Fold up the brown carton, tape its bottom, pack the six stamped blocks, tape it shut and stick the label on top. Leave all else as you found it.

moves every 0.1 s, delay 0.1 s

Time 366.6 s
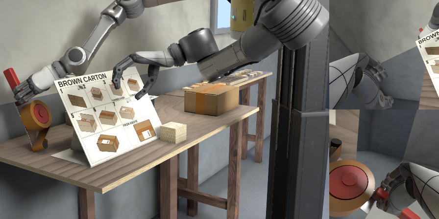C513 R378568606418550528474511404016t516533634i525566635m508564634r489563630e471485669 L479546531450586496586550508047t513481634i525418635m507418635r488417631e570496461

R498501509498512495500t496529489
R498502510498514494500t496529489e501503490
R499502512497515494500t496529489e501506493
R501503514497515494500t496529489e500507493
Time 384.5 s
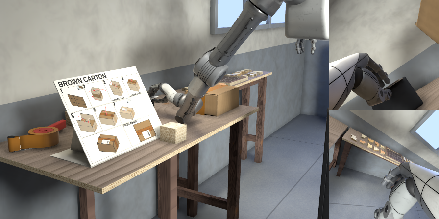C513 R684547795505600500442503582060t512513634i525589635m507589635r489589631e750432746 L489595735428545552537589473012t516465634i525438636m506437635r489438631e546547631

R473505498500482498500 Lt501497501i500506500m500505500r500505500
R473505498500482498500 Lt501496500m500505500r500504500
R472505498500481498500 Lt501494500i500502500
R472505498500481498500 Lt501494500m500500499
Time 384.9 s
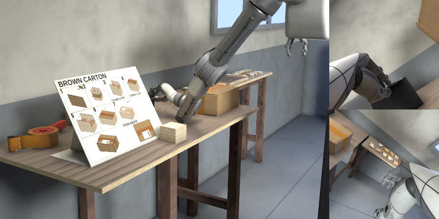C513 R673550795508600501423505563060t512513634i525589635m507589635r489589631e746436754 L489594735428545553537589473002t516462635i525443636m506443636r489444631e546547631

R472505498500482498500 Lt501493499i500501499m500500499
R472505498500482498500 L501498498t501494498i499506498m500504499r500503500
R472505498500482498500 L504497498t501490496i498510496m500506498r500505500
R473505498500481498500 L509496495t501487495i497513495m500507497r500503499
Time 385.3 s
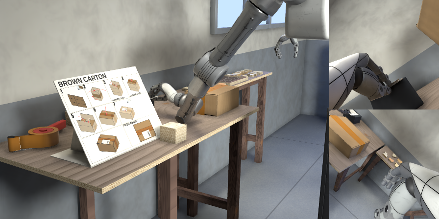C513 R661553794510599503409508540060t512513634i525589635m507589635r489589631e741442761 L489594734428545553537589474000t517459635i526442636m507443636r489445632e546547630

R474505498500481498500 L514493493t501485495r500504498
R474505497501482498500 L519487490t502485495i497510497
R474504497501482498500 L518478490t501485495m499505498r500502499
R473505498500481498500 L515468492t501486495i498508497
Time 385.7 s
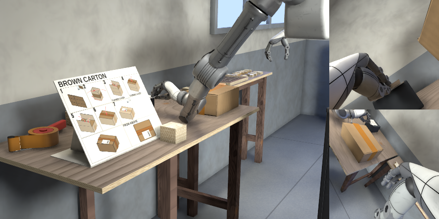C513 R649556794512599505401511513060t512513634i525589635m507589635r489589631e735449769 L493591733428545552537589473000t517458634i525446635m507445635r488449631e545548624

R472505498500481498500 L511458493t501486495e489496478
R472506498500482498500 L508453494t501486495e487493480
R472505498500482497500 L506451496t501486495
R473505498500481497500 L505459497t501486495
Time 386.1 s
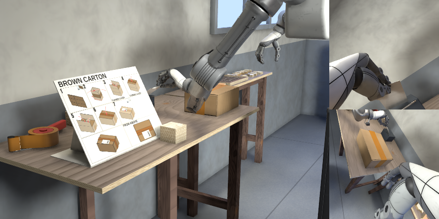C513 R638558794513599508402514486060t512513634i525589635m507589635r489589631e726455776 L499575730428546552537589473000t517458634i525447635m507445635r488449630e542547614

R473505498500481498500 L504471497t501486495
R473505498500482498500e466511516 L501484498t501486495
R473505498500482498500e464510515 Lt501486495
R472505498500481498500 Lt501486495
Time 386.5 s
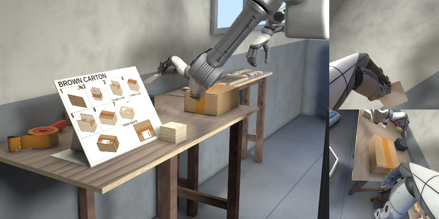C513 R626561793513598511410517459060t512513634i525589635m507589635r489589631e713460783 L500562730428546552537589473000t517458634i525447635m507445635r488449630e540546610

R473505498500481498500 Lt501486495
R473505498500482498500 Lt500486495
R473506497500482498500 Lt500486495
R473505497500482498500 Lt500486495
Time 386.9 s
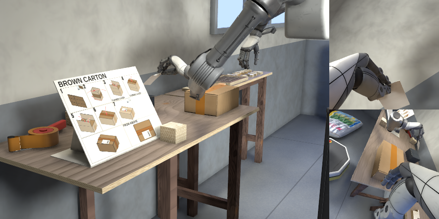C513 R614564793513598514425519436060t512513634i525589635m507589635r489589631e699465788 L500562730428545552537589473000t517458634i525447635m507445635r488449630e540546610

R474505498500482498500 Lt500486495
R478503498500486498500 Lt500486495
R485502498500490498500 Lt500486495i498507497
R493501498500495499500 Lt500486495
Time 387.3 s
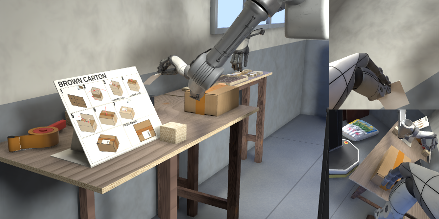C513 R603567793511598517444520420060t512513634i525589635m507589635r489589631e685471790 L500562730428545552537589473000t517458634i525447635m507445635r488449630e540546610

R498500498 Lt500486495
Lt500486495
Lt500486495
L501499499500501500500t500486495
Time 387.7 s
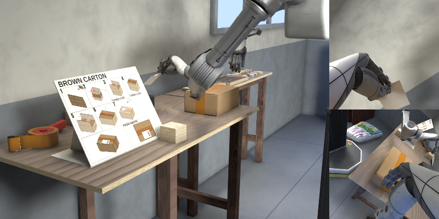C513 R601567793512598517448521417060t512513634i525589635m507589635r489589631e682472790 L500562730428545553537589473000t517458634i525446635m507445635r488449630e540546610

L504498499498503499500t499486495
L508496500496506498500t499486495
L512494500495510497500t499486495
L516492501493513496500t499486495
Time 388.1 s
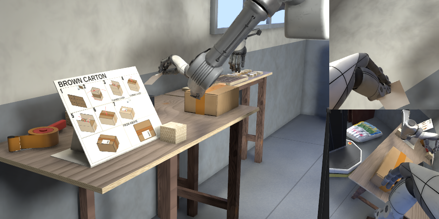C513 R601567793512598517448521417060t512513634i525589635m507589635r489589631e682472790 L502562730431548554537588469000t517458634i525446635m507445635r488449630e538545609

L519491502492514496500t499486495e484485488
L519491502492515496500t499487495e482483490
L518492502492515495500t499487495e482483491
L518491502492515495500t499487495e483482493
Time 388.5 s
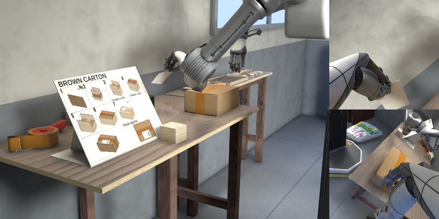C513 R601567793512598517448521417060t512513634i525589635m507589635r489589631e682472790 L510559732446558561534581453000t517458634i525446635m507445635r488449630e532540603

L519491503493515495500t499486495e482480496
L519492503493515495500t499486495
L519492503493515496500t499486495
L520492503493516496500t498487495
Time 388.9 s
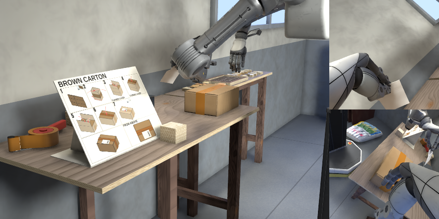C513 R601567793512598517448521417060t512513634i525589635m507589635r489589631e682472790 L519557734464568563528573437000t517458634i525446635m506445635r488449630e525532600

L520494503495516496500t498487495
L520495503496516496500t498487495
L521496503497517496500t498486495
L521497503498517496500t498486495
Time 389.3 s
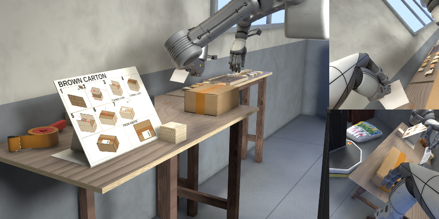C513 R601567793512598517448521417060t512513634i525589635m507589635r489589631e682472790 L528555735482575564515566427000t517458634i525446635m506445635r488449630e519524600

L521498503500517496500t498486495
L521499504502517496500t498487495m500505497
L521501503503517496500t498487495
L520503503504517497500t498487495
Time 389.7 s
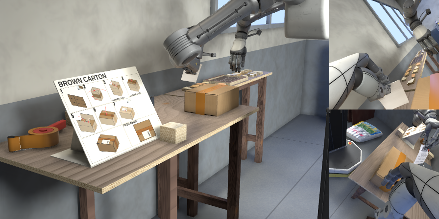C513 R601567793512598517448521417060t512513634i525589635m507589635r489589631e682472790 L538554738503576565500565424000t517458634i525446635m507445635r488449630e520525601

L519504503506516497500t498486496
L519505503507516496500t498486496
L519505503507515496500t498486496e532531514
L519506503508515497500t497487495e528526517
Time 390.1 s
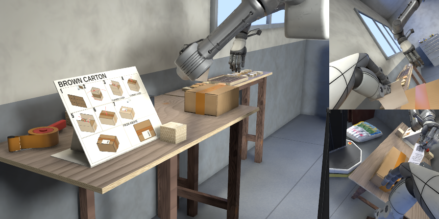C513 R601567793512598517448521417060t512513634i525589635m507589635r489589631e682472790 L547556739522570568485571431000t517458634i525446635m507445635r488449630e530538603

L519507503508514497500t497487495e524520519
R499499497 L519506503509514496500t497487495e519515522
R494501490 L519506503509515496500t497487495e516510524
R488504480 L518506503509515497500t497487495
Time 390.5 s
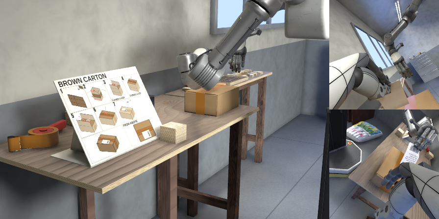C513 R601567792512598517448521417060t512513634i525589635m507589635r489589631e682472790 L556558741540560569475580445000t517458634i525446635m507445635r488449630e541547610

R480507468e481506500 L518506504508514497500t497487495
R475509460e474506500 L518506504508514497500t497487496
R477507464 L515505503507512497500t497487496m499505498e507499527
R483505473 L510503501504508498500t497487495e505497521
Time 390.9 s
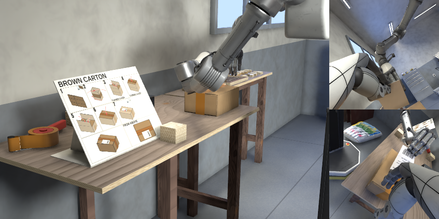C513 R594570781512598517448521417060t512513634i525589635m507589635r489589631e675474790 L564561743557549566469587462000t517458634i525446635m507445635r488449630e546550621

R491502485 L506500500502504499500t497487495
Lt497487495
R501498498 Lt497487495
Lt497487495
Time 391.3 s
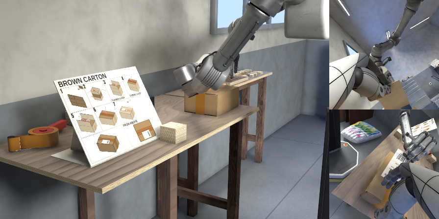C513 R589572774512598517448521417060t512513634i525589635m507589635r489589631e670475790 L567562744563545563468589468000t517458634i525446635m507445635r488449630e547549625

R500499499 Lt497487495
Lt496487495
Lt496487496i499506498
R500499499 L501499498t496487496
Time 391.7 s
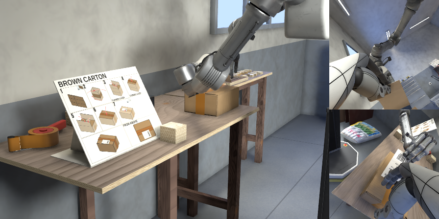C513 R589572774512598517448521417060t512513634i525589635m507589635r489589631e670475790 L567562744563545563468589468000t517458634i525446635m507445635r488449630e547549625

Lt496487495
Lt496487495
Lt496487495
Lt496487495
L500501499t496487495
L500504499t496487495
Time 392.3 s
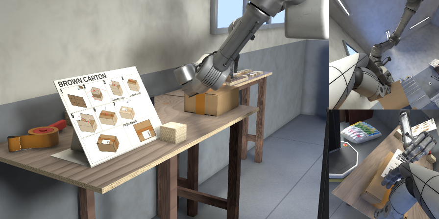C513 R589572774512598517448521417060t512513634i525589635m507589635r489589631e670475790 L567562744563545563468589468000t517458634i525446636m507445635r488449630e547549625

L500509498t496487495
L500515498500500501500t496487495
L498517497499500502500t496487496
L496517495497500503500t496487496
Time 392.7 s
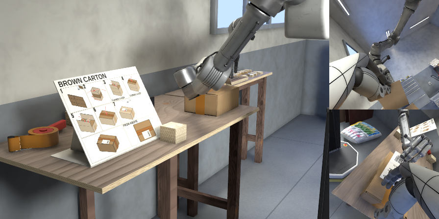C513 R589572774512598517448521417060t512513634i525589635m507589635r489589631e670475790 L567566743563545563468589468000t517458634i525446636m507446635r488449630e549550626

L495516493495500504500t496487496
L494516492495500505500t496487495
L494516492495500506500t496487495
L495516493494500506500t496487495
